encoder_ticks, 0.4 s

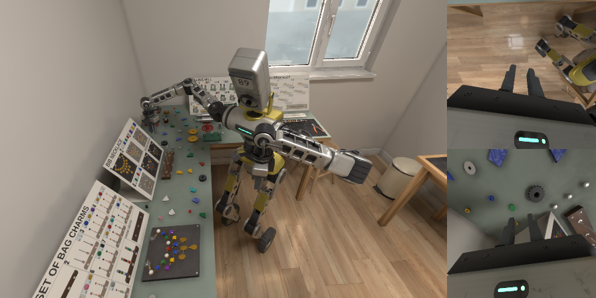R joints 57 110 -75 81 -76 76 135, 216 -660 108, -1 1 -100, -27 96 1, 26. L joints 123 55 -90 115 120 -106 4, 341 213 317, 0 -1 -100, -87 -49 1, 24. Torso joints 380. Base. Camera 800 439 877, -60 -50 -63, -63 77 -1
2695,3301,1191,2972,1184,2912,3584,26,3450,2672,1027,3355,3414,845,2091,24,380,0,0,2048

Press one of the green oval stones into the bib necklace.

2682,3214,1134,2844,1201,2850,3523,26,3449,2673,1027,3356,3414,844,2091,24,380,0,0,2048
